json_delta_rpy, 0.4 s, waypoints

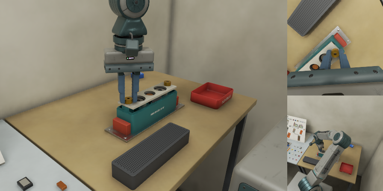R 472 160 894, 1 0 -100, 53 85 0, 20. Camera 70 514 1138, 64 -65 -41, -70 -71 2

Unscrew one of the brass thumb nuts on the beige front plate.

{"arm": {"position": {"x": -0.9, "y": 1.2, "z": 0.0}, "rotation": {"roll": -0.2, "pitch": 0.0, "yaw": 27.3}, "grip": 0.10}}
